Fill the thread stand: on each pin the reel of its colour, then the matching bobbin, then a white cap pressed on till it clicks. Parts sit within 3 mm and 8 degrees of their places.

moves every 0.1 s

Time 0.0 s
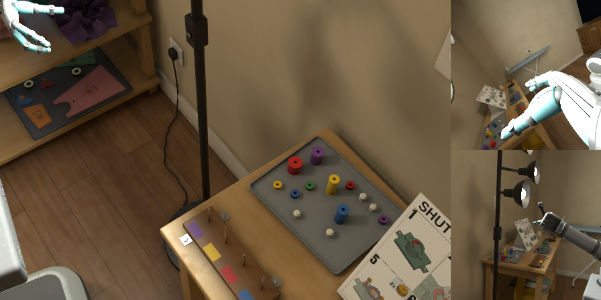C555 R415706466597524489489500401080t513490603i518589604m503590605e328732442

R501500499
B501497501
B504491504
B508482509
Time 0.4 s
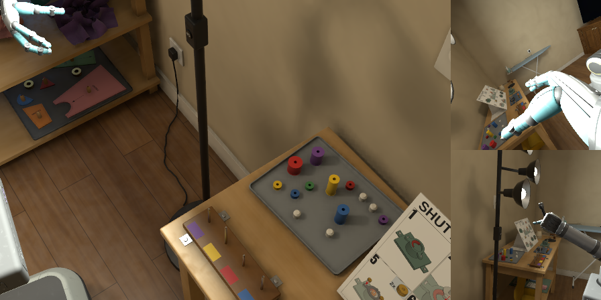C555 R416706465597524490490500401080t513490603i518589604m503590605e329732440

B512472513
B516463517
B520455520
B523448524
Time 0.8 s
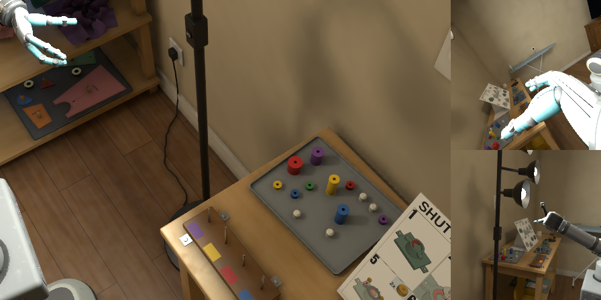C555 R425706457597524495495500400080t513490603i518589604m503590605e338732429

B526443527
B528439529
B529436529
B530435530
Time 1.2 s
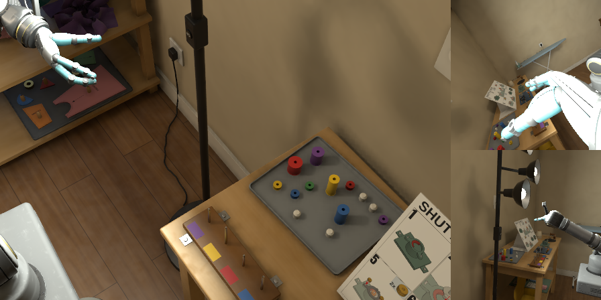C555 R439706445597524503503500400080t513490603i518589604m503590605e355732411

B530435530
B529437530
B527440528
B525445526
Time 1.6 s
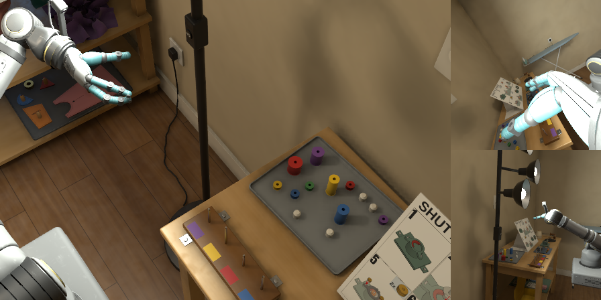C555 R455706434597524511512500401080t513490603i518589604m503590605e374732393

B522450523
B519457520
B515465516
B511474512
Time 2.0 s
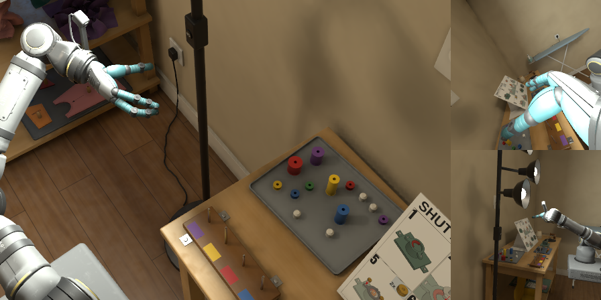C555 R466706428596524516517500401080t513490603i518589604m503590605e388732382

B507483508
hold
hold
hold
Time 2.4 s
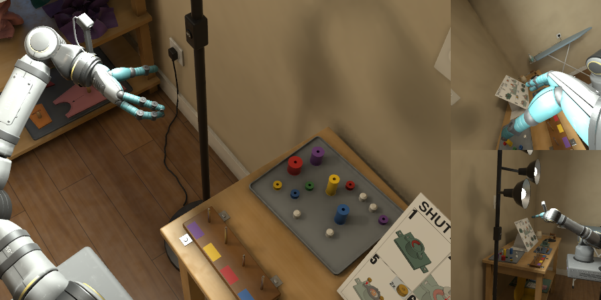C555 R468707428596524517518500402080t513490603i518589604m503590605e392732379

hold
hold
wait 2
Rm500499500
Ri498500500m500487500
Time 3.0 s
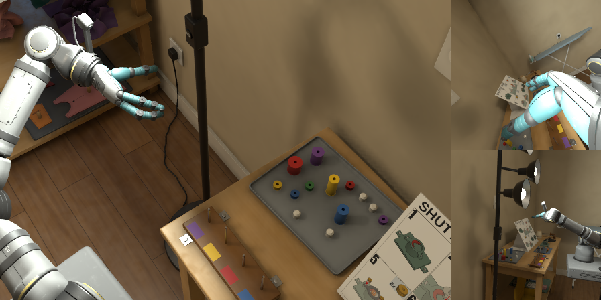C555 R468706427596524517518500402080t513490603i518589604m503589605e392732379

Ri497500500m500460488
Ri496500500m501454471
Ri497500500m502464460
Rm502484469
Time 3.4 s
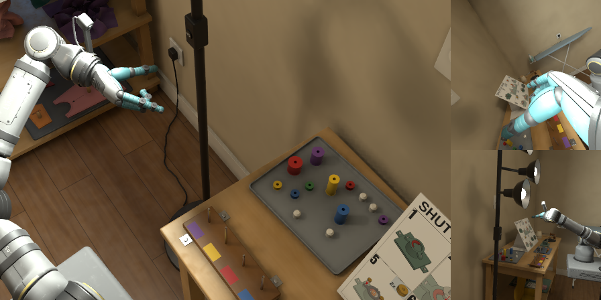C555 R468706427596524517518500402062t513490603i514589604m505539572e392732379

Ri499500500
hold
Rm500500498
R503500500
R510500500499499502500
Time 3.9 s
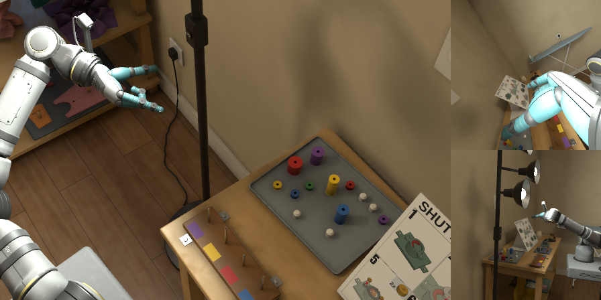C555 R468706427596524517518500402061t513489603i513589604m505537562e392732379

R525502501497496506500
R543505502495493510500
R562509503493489515500e515474504
R578516502491484518500e520465503
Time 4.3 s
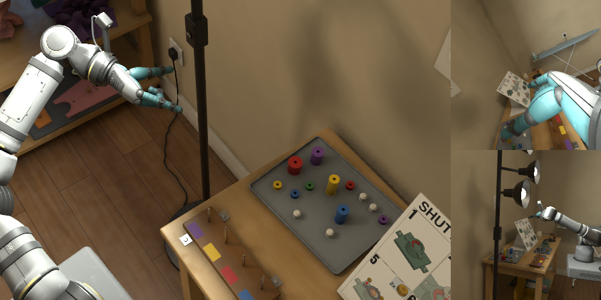C555 R478708428592532521524497403061t513489603i513589604m505537562e394728381

R590524501491479521500e525458501
R595534499492475522500e531453499
R595543497494471522500e537449495
R588550496496467520500e541447489
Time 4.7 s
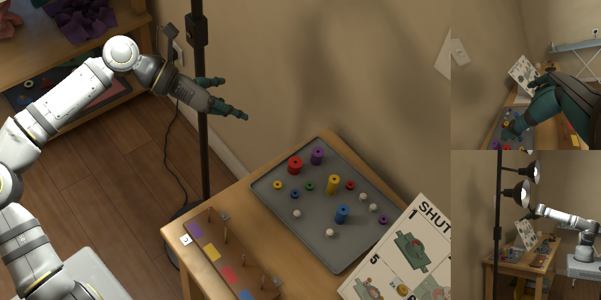C555 R506718430575555537546496411061t513489603i513589604m505537562e403714381

R577552496500464516500e544447483
R562551498504463511500e546448477
R547544499507463506500e547451471
R532535500510465500500
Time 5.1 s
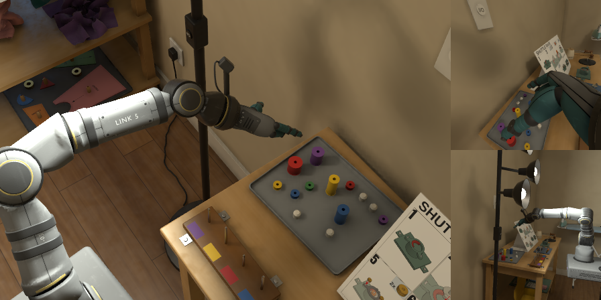C555 R527734430547564560576505435061t513489603i513589604m505537562e417698376

R520523501513469495500
R509511501515473491500
R501501500515477488500
R496492499515482486500e530477459
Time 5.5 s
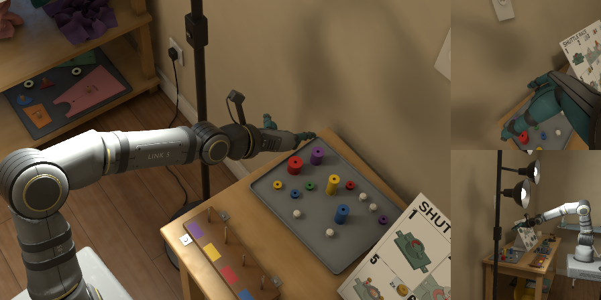C555 R531739432529552580592506462061t513489603i513589604m505537562e430687365

R494488498513487486500e525482464
R494486497511491488500
R496487496508494491500
R497491497506496494500
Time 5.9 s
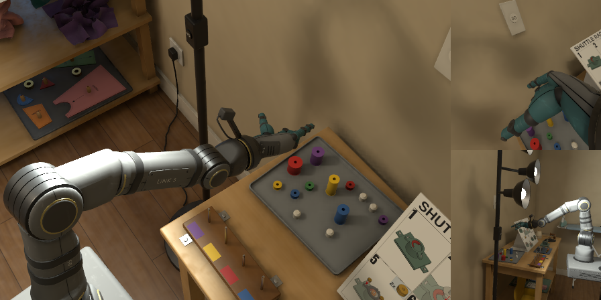C555 R529735431525537589597498474061t513489603i513589604m505537562e437682355

hold
hold
hold
R500500500500500500500
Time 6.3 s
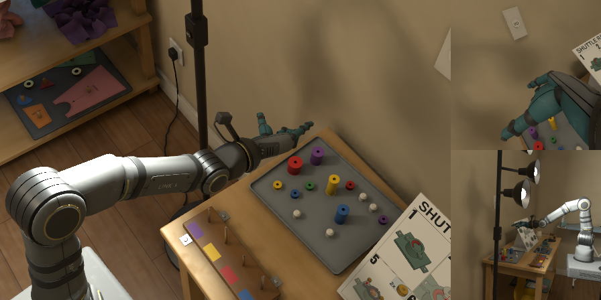C555 R529734431524534591597496476061t513489603i513589604m505537562e438682353

hold
hold
hold
R501499501
R500499504500500499500e501501501
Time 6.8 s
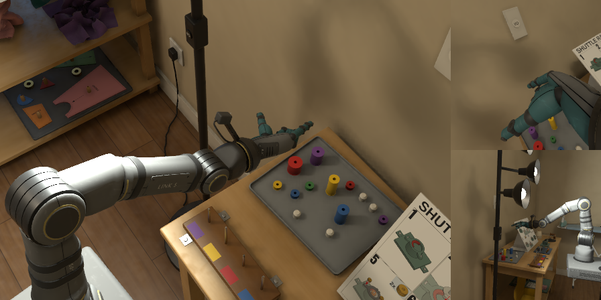C555 R528734431524534591597496476061t513489603i513589604m505537562e438682353

R499499507500499497500e502501503
R498500511500499495500e503502505
R498501514499499494500e504503508
R497502517499499493500e505504510
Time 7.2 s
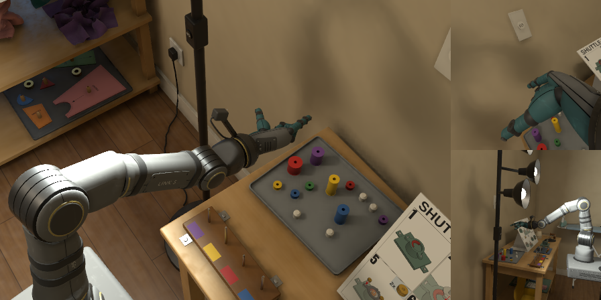C555 R528734434525533591597491477061t513489603i513589604m505537562e439682355

R497504519499500492500e507505512
R496506521499500492500e509505513
R496510521499502492500e512506514
R497514520499503492500e515507515
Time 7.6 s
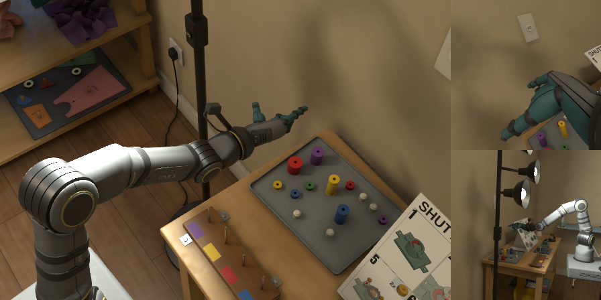C555 R526736441528532591596482477061t513489603i513589604m505537562e441684359

R498516518499505493500e518508514
R499519515498507495500e521509513
R500521512498509497500e524509510
R501523508497511499500e526509508
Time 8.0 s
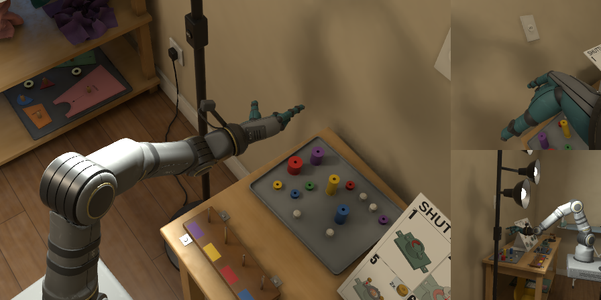C555 R526742446537531587592476470061t513489603i513589604m505537562e447686363

R502523503497513501500e528510506
R502522499497515503500e530509502
R502521495496517506500e531509498
R501518491496517509500e531509495
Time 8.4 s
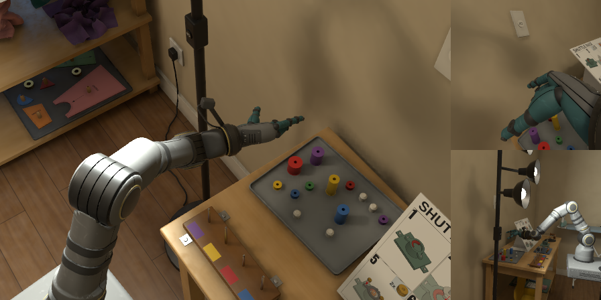C555 R527749445550536579587477456061t513489603i513589604m505537562e456689365

R500515489496517511500e530508491
R499511486496517513500e528507488
R498507485495516514500e527506486
R498503484495515515500e524505484
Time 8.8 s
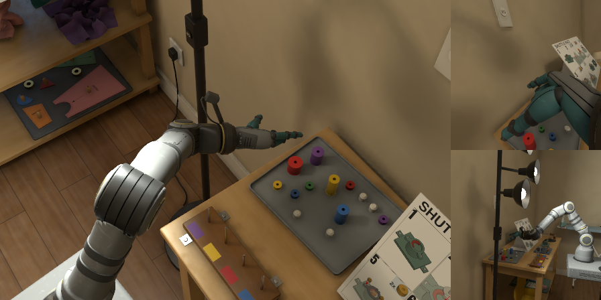C555 R527753441558547567580486441061t513489603i513589604m505537562e465692362

R497500485496512515500e522505483
R496497486496510515500e519504483
R496495487497509514500e516504483
R496493488498507512500e513503485
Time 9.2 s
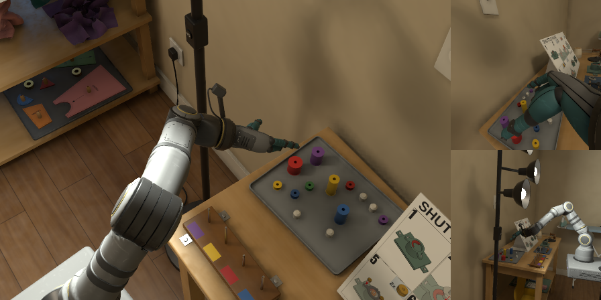C555 R526753436557559558574495433061t513489603i513589604m505537562e471693356

R497494490498505510500e510502488
R498495492499504507500e507501490
R499496495499502505500e504501494
hold
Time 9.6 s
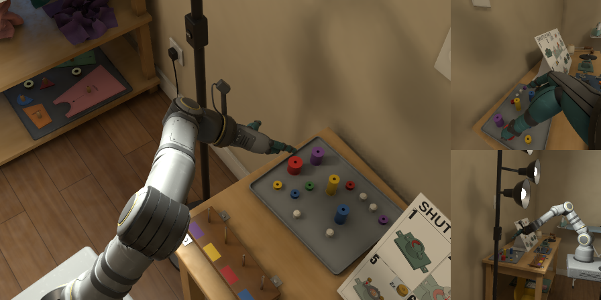C555 R525751433554564555571500430061t513489603i513589604m505537562e474694353

hold
hold
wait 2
R503506501t500503501i500498501
R506512502t500508501i500492501
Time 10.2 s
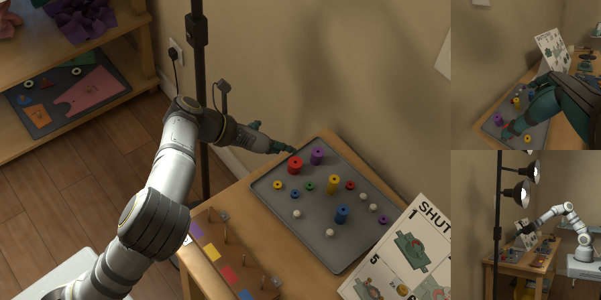C555 R525752433554564555571500430060t513490603i513589604m505537562e474694353

R510523504t500511501i500489501
R513532506t500512500i500488500
R516544508499500501500t500511500i500488500
R516553509498500501500t500505500i500494500
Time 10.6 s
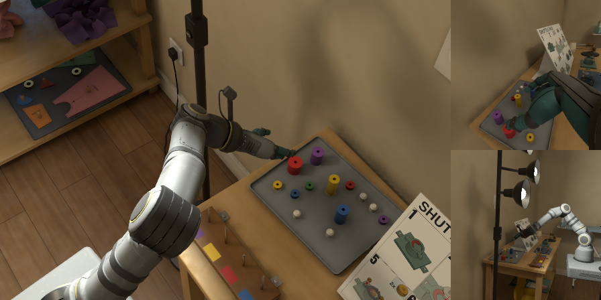C555 R529760435554565554571500430039t513504604i513574605m505537562e478699356

R515557508498500502500t500503500i500499500
R512557506t500511500i500492500m500500499
R508551504499500501500t500501500i500498500m500499500e516531516
R505543503t500504500i500494500
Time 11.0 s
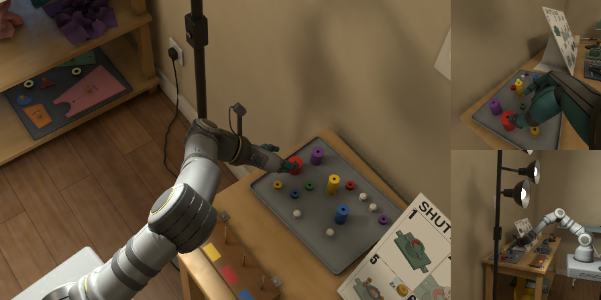C555 R533778438553567553571500430028t513511605i513567605m505537562e484709363

R503531502t500498500i500502500m500500501
R502521501
R501512500t500499500
hold
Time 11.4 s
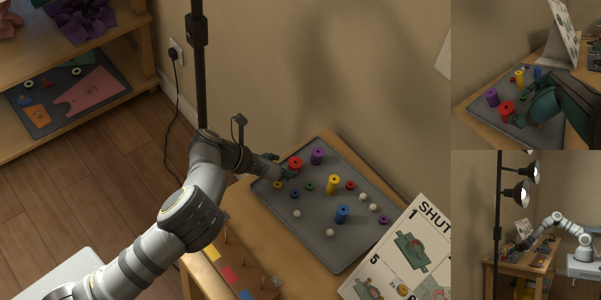C555 R533786438553567553571500430030t513509605i513569605m505537563e486714366

hold
hold
hold
R506504504
R511508509
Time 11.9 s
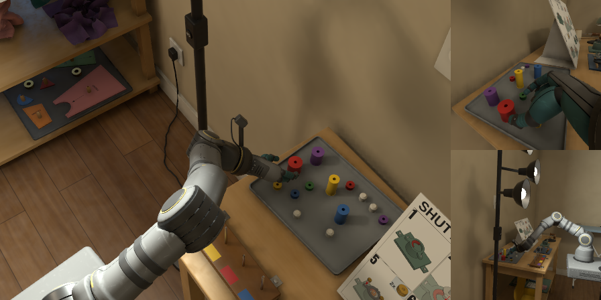C555 R534787438553567553571500430031t513509605i513569605m505537563e486714366

R515514514500500501500
R517516515
R514515513
R510512509t500503500i500497500
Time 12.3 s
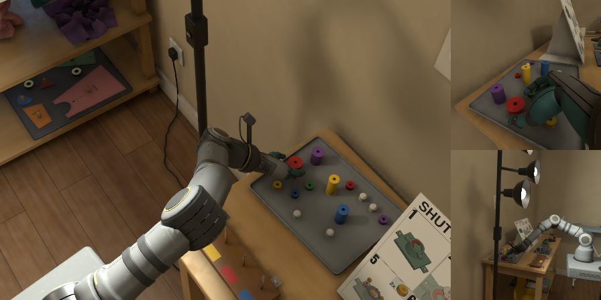C555 R538792443552567553571500429031t513509605i513569605m505537563e487720370

R506508505t500505500i500495500
R503505502t500505500
Rt500505500i500495500
Rt500504500i500495500
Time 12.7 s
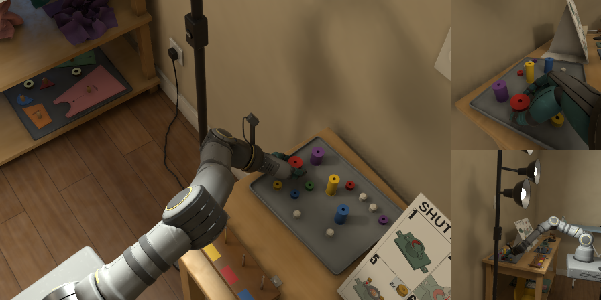C555 R540794444552567553571500430023t513514605i513564605m505537563e487723371

Rt500504500i500495500
Rt500504500i500495500
Rt500505500i500495500
Rt500502499i500498499
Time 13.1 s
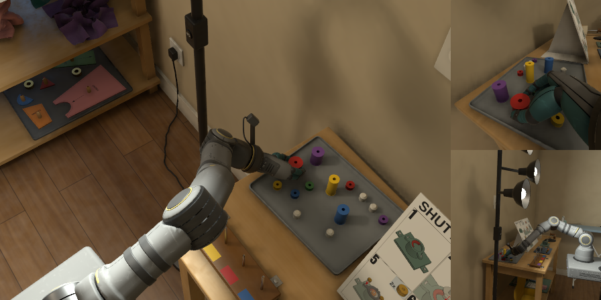C555 R540794444552567553571500430018t513517605i513559606m505537563e487723371

R500499499t500506499i500494499m500500498
R499494497t500510498i501490498m500500497
R497488494t500511498i501490498
R492482484500501500500t501512497i502489497m500500497
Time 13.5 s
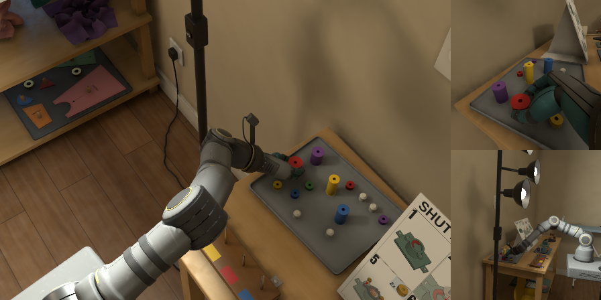C555 R539793444552567553571500430016t513518605i513558605m505537560e487722370

R486479473500503500500i501489497m500500497
R479476459500506500500
R473475448500510500500m500500497e493463471
R469476441500513500500e490463470
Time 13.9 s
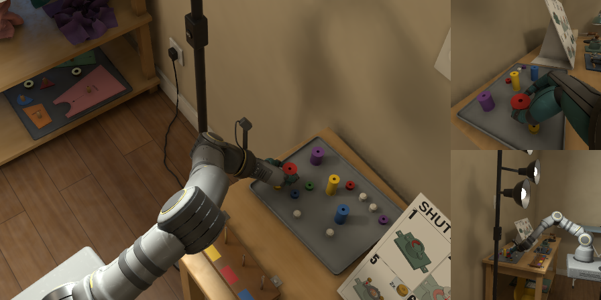C555 R534786433555567551568501426016t513519604i512558605m505537557e486712364

R467477437500516500500e487464471
R466478436499517500500m500500498e483465473
R466479435499518500500e480466474
R466480434499518500500e476467474
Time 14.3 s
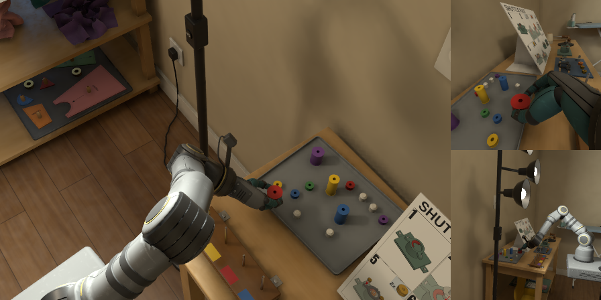C555 R524779413562567541554501416016t513519604i512558605m505537555e481700354

R466481434499517500500t500512498m500501498e472468474
R467484437499516500500
R469486441499513500500
R474491449499510500500
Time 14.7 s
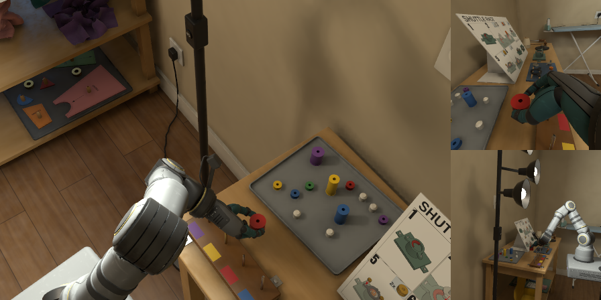C555 R514773393568566530540500408017t513519605i512558605m505538553e472690346

R479496458
R486502471
R492506483
R496506492500501501500
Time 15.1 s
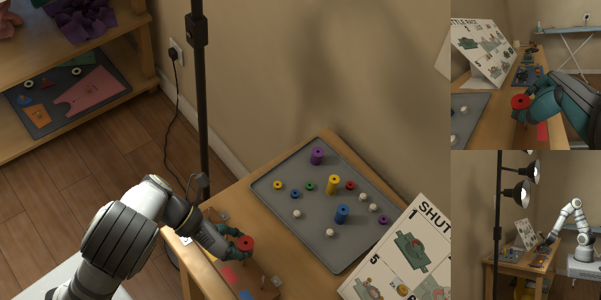C555 R509773382570567526536500407017t513519605i512558605m505538553e464685342

hold
hold
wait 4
R501499500
R502499500
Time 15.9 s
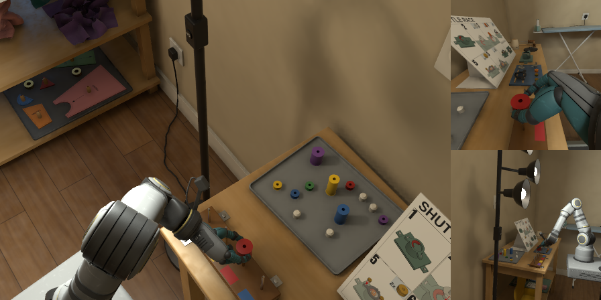C555 R508774381570567526535500406017t513519605i512558605m505538553e464685342

hold
hold
hold
R500505501
R500510501
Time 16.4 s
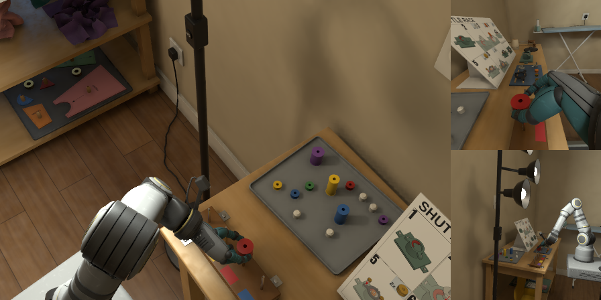C555 R509774381570567526535500406017t513519605i512558605m505538553e465685342

R500512502
R500511501
R500508501
R500507500
